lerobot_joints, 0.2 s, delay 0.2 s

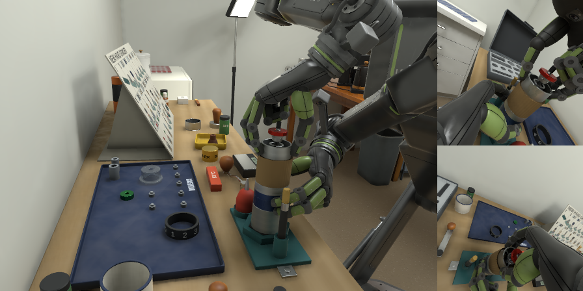R joints 102 -1 -99 79 72 -102 121, 521 27 166, 1 1 -100, 72 -69 1, 39, tips 14 19 124, 25 71 125, 7 76 125, -10 43 56, -22 42 51. L joints 90 -1 -128 102 31 -109 -143, 518 25 76, 90 -23 -37, -25 -97 1, 47, tips 14 -15 124, 24 -77 125, 7 -78 125, -10 -43 56, -22 -42 50. Torso joints 370. Base. Camera 859 405 350, -49 -80 -35, -86 51 3
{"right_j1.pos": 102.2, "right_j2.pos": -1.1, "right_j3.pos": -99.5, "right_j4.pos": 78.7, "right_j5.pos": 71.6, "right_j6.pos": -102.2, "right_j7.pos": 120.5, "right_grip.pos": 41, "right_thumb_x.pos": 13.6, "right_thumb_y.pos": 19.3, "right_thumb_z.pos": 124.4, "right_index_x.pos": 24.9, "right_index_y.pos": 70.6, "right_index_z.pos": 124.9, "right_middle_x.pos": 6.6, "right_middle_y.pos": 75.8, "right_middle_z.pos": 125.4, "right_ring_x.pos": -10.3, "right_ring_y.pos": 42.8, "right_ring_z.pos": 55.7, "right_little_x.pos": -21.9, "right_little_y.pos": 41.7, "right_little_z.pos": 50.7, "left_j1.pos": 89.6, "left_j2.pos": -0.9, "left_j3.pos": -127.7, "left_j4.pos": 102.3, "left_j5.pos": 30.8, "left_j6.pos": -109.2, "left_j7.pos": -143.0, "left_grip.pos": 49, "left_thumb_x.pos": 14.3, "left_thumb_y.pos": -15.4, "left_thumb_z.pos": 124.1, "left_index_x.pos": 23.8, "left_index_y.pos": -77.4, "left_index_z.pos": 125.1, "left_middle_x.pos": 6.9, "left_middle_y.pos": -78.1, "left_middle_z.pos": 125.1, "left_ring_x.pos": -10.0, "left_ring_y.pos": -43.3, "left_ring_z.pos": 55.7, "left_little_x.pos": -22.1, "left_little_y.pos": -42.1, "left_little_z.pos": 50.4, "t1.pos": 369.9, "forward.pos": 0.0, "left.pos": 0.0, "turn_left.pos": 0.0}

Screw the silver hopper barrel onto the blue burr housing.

{"right_j1.pos": 102.1, "right_j2.pos": -0.8, "right_j3.pos": -99.4, "right_j4.pos": 78.9, "right_j5.pos": 71.4, "right_j6.pos": -102.0, "right_j7.pos": 120.0, "right_grip.pos": 25, "right_thumb_x.pos": 22.8, "right_thumb_y.pos": 56.3, "right_thumb_z.pos": 111.4, "right_index_x.pos": 21.3, "right_index_y.pos": 54.7, "right_index_z.pos": 120.2, "right_middle_x.pos": 6.0, "right_middle_y.pos": 54.9, "right_middle_z.pos": 118.1, "right_ring_x.pos": -10.5, "right_ring_y.pos": 43.1, "right_ring_z.pos": 55.3, "right_little_x.pos": -21.1, "right_little_y.pos": 40.9, "right_little_z.pos": 51.3, "left_j1.pos": 89.6, "left_j2.pos": -1.0, "left_j3.pos": -127.6, "left_j4.pos": 102.1, "left_j5.pos": 30.9, "left_j6.pos": -109.1, "left_j7.pos": -143.1, "left_grip.pos": 34, "left_thumb_x.pos": 17.4, "left_thumb_y.pos": -47.7, "left_thumb_z.pos": 116.0, "left_index_x.pos": 22.8, "left_index_y.pos": -63.4, "left_index_z.pos": 123.1, "left_middle_x.pos": 4.9, "left_middle_y.pos": -63.1, "left_middle_z.pos": 122.1, "left_ring_x.pos": -10.3, "left_ring_y.pos": -42.8, "left_ring_z.pos": 55.3, "left_little_x.pos": -21.6, "left_little_y.pos": -41.6, "left_little_z.pos": 50.8, "t1.pos": 369.9, "forward.pos": 0.0, "left.pos": 0.0, "turn_left.pos": 0.0}
